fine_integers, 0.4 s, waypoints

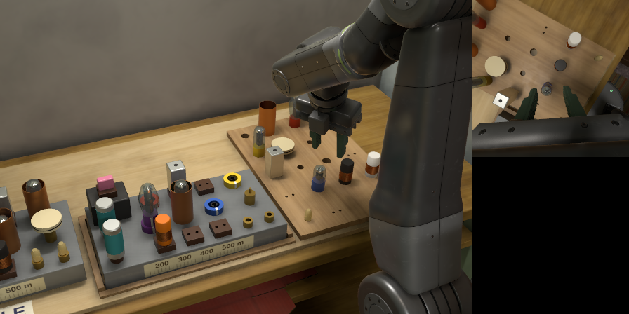R 447 -144 932, 12 -23 -97, -90 -44 0, 42. Base. Camera -268 468 1575, 70 -40 -59, -49 -87 1
44710,-14390,93188,25419,-15784,3304,4242,0,0,0

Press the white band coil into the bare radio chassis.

43753,-25906,90173,24335,-16097,4285,4242,-2,2,0
